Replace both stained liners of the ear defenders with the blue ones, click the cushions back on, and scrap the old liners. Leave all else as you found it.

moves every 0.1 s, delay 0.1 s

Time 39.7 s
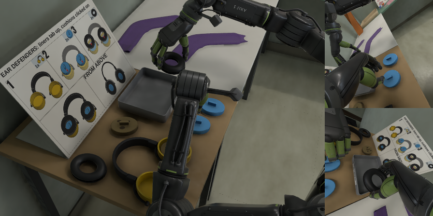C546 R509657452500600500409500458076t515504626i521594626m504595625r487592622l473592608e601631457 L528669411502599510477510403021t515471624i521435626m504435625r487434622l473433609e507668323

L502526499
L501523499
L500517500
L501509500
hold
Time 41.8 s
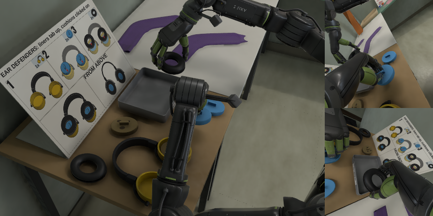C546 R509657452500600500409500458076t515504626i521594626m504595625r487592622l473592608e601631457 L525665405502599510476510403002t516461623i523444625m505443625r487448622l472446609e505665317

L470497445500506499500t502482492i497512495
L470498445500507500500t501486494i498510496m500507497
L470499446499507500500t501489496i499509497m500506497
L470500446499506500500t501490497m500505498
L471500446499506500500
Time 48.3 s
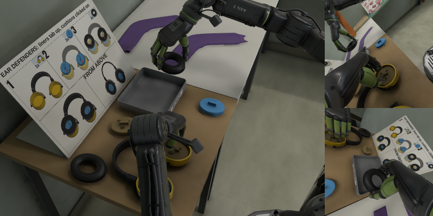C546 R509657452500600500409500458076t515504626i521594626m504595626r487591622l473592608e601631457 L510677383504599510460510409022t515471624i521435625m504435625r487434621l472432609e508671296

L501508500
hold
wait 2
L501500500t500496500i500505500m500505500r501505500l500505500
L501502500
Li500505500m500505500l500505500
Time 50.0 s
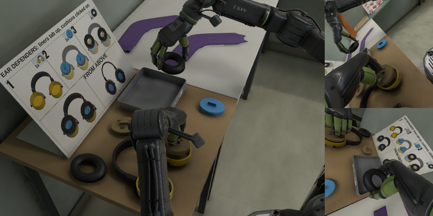C546 R509657452500600500409500458076t515504626i521594626m504595626r487591622l473592608e601631457 L511667387504599510460511409003t516461623i521444625m504443625r488448622l472446609e505665306

L524493552
L525504554500499500500t501483493i499513495
L522513548t501485494i499510496m500506497
L514527530t501488496i499508497m500505498
L506538512t501490497i499507497m501504498
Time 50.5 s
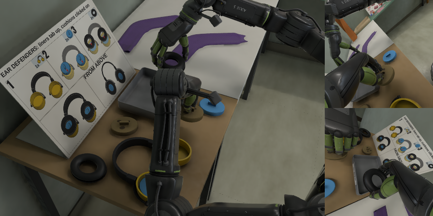C546 R509657452500600500409500458076t515504626i521594626m504595626r487591622l473592608e601631457 L523671414504600509460509409003t515462623i521444625m503444625r488450622l473448609e507666327

L501536502t500492498i499507498
L500526499t500492498i500506498m501503499
L501513499t500493498m500503499
Li500505498
Lt500495498i499504499
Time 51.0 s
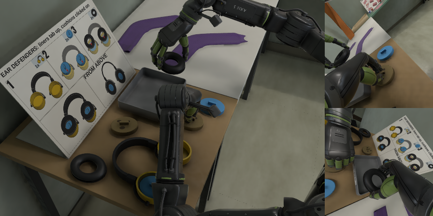C546 R509657452500600500409500458076t515504626i521594626m504595626r487591622l473592608e601631457 L523682415504599509460510409004t515463624i521445625m504444625r488450622l473448609e509673324

Lt500496499i499503499m500503499
Lm500502499
hold
Lt500496499
Lt500499500i500501500m500501500
L500499500t500501500i500499500m500499500r500499500l500499500
Rt502538496i498476500 Lt500504500i500497500m500497500r500496500l500496500
L501497500t500505500i500495500m500495500r500494500l500494500
L502486499t500509500i500491500m500492500r500486500l500488500
L503474500t500505500i500493500
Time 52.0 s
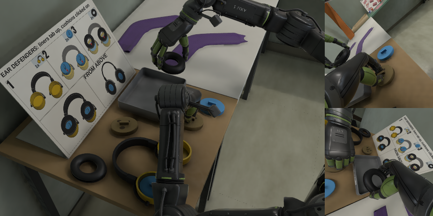C546 R509657452500600500409500458076t515503626i521594626m504594626r487591622l473592608e601631457 L523682415504599509460510409012t515468624i521441626m504440625r488446621l473443609e509671325

L511465508t500502500l500492500
L521463517l500496500
L531475525500501500500
L537490530
L532497526
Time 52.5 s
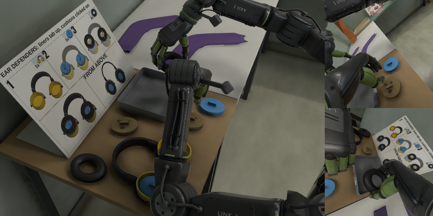C546 R509657452500600500409500458076t515503626i521594626m504594626r487591622l473592608e601631457 L534667424504599509459510409021t515471624i521435626m504435625r488435622l473433609e511663340

L522498518
L511499508
L504499501
hold
L500499499
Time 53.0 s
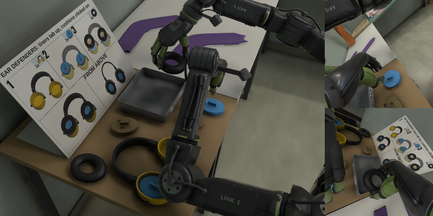C546 R509657452500600500409500458076t515503626i521594626m504594626r487591622l473592608e601631457 L542666431504599509459510409021t515471624i521435626m504435625r488435622l473433609e513662345

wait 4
L500499498
hold
hold
hold
L501509499
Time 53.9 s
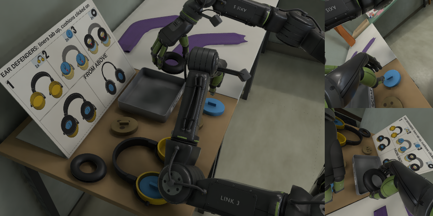C546 R509657452500600500409500458076t515503626i521594626m504594626r487591622l473592608e601631457 L541666430504599509459510409021t515471624i521435626m504435625r488435622l473433609e513662345

L501519498
L501525498500499500500
L501525498
L501522499
L501517499
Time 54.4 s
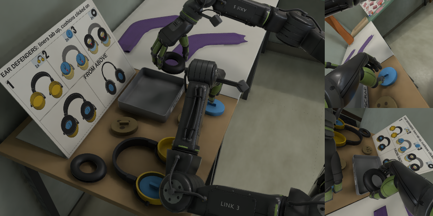C546 R509657452500600500409500458076t515503626i521594626m504594626r487591622l473592608e601631457 L542678430504599509460510409021t515471624i521435626m504435625r488435622l473433609e514670341

L501509499
hold
hold
L500501500t500495500i500506500m500505500r500505500l500505500
L500503500
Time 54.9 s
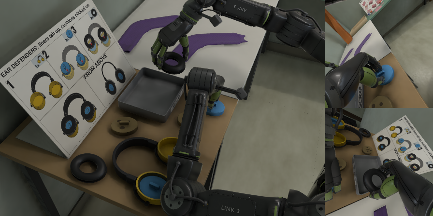C546 R509657452500600500409500458076t515503626i521594626m504594626r487591622l473592608e601631457 L542682430504599509460510409017t515469624i521437626m504437626r487437622l473435609e515672340

Lt500495500i500506500m500505500r500505500l500505500
Lt500496500i500505500m500505500r500505500l500505500
L501500499t500496500i500501500
Lt500494498i500505498m500502499r500506500l500506500
L501499499t502480492i500512495m500505497l500504500
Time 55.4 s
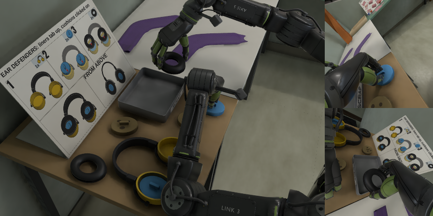C546 R509657452500600500409500458076t515503626i521594626m504594626r487591622l473592608e601631457 L542682430504599509460510409006t515463624i521443625m504442625r487445622l472443609e515672340

L500495499t504470485i499518492m501507495
L500485499t503474487i499515493
L501474498t503474487i498517493m501509496r500501500l500501500
L498463495t504474487i499518492m500510496
L493458489i499519492
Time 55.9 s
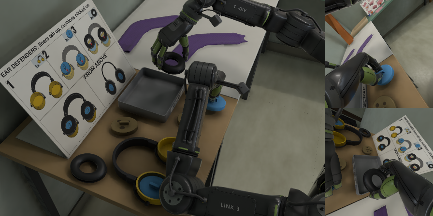C546 R509657452500600500409500458076t515503626i521594626m504594626r487591622l473592608e601631457 L541672429504599510460510409002t515459622i519442625m505442625r487447622l472445609e513666342

L484470474t503476488m500509496
L474485460t503479490i500517493
L469495453500501500500t503481491m500506497
L468498452t502482493i504516494m500505498
L469499453t501484493
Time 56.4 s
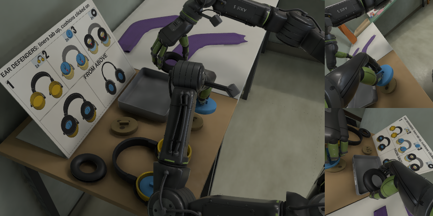C546 R509657452500600500409500458076t515503626i521594626m504594626r487591622l473592608e601631457 L526664406504599510460511409002t516460623i521443625m503443625r487447622l472445609e506664326

L469499453i501515494m501504498
L469499454499501500500t501485494i499512496
L472499457t501486495i498510496
L478499467
L485499478
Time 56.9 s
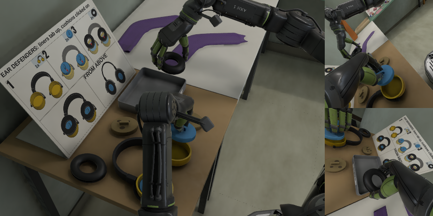C546 R509657452500600500409500458076t515503626i521594626m504594626r487591622l473592608e601631457 L512663386504599510459511409003t515461623i521444625m504443625r487447622l472445609e504665304

L493499489
Lt502484494i500512496m500506498r500501500l500501500
L501499500t502483494
hold
hold
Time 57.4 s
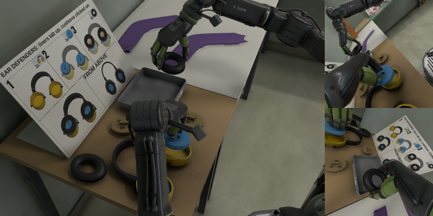C546 R509657452500600500409500458076t515503626i521594626m504594626r487591622l473592608e601631457 L510663383504599509459510409003t515461623i521444626m504443625r487448622l472446609e505665301

Lt502486495i499511496r500501500l500501500
Lt501489496i499509496m500505498
Lt501491497i499508497
Lt501492497i499507497m500504498
Lt501492498m500503499
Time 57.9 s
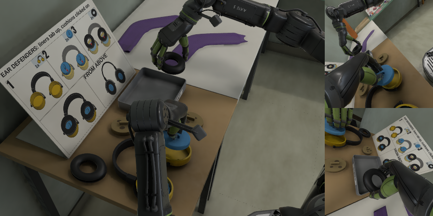C546 R509657452500600500409500458076t515503626i521594626m504594626r487591622l473592608e601631457 L510663383504599509459510409004t515462624i521444625m504443625r487449622l472447609e504665301

Li500506498
L502499501t501490497i500507498
hold
Lt501492497i499506498
Lt501494498i499505498m500502499
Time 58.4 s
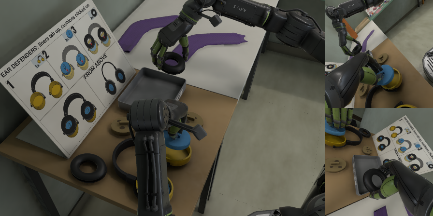C546 R509657452500600500409500458076t515503626i521594626m504594626r487591622l473592608e601631457 L510663383504599509459510409004t515462624i521444626m504443625r487449622l472447609e504665302

Lt501496498i499504498
L501504500t501496499
L501515501498498501500t501494498
L501522501497496501500t501489497i500506498m501503499
L501522501498497500500t502485494i500508497m501504498
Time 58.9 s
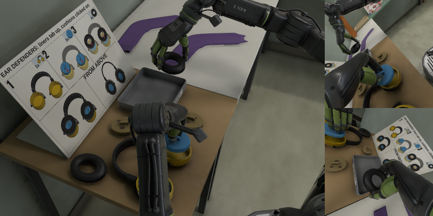C546 R509657452500600500409500458076t515503626i521594626m504594626r487591622l473592608e601631457 L510669383503600507462508408004t515463624i521444625m504443625r487449622l472447609e506667300

L501519500t502485495i500509497
L501516500500499501500
L501515500m500505498
L501515500500500500500t501487496
L501510500t501488496
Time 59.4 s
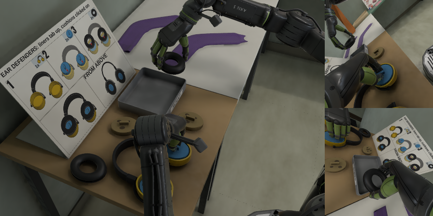C546 R509657452500600500409500458076t515503626i521594626m504594626r487591622l473592608e601631457 L510679383503600506463507407003t515462624i521444625m504443625r487449622l472447609e508671297

L501504500t501490496i499508497m500504498
Lt501491497i499507498
Lt501492498m500503499
Lt501491497
hold
Lt501492498i500506498
Lt501496499i500503499m500501499
Lt500500501i500501500m500501500
L500499500t500502500i500498500m500498500r500498500l500498500
Lt500504500i500496500m500496500r500495500l500495500
L501493500t500508499i500490499m500492499r500488500l500489500
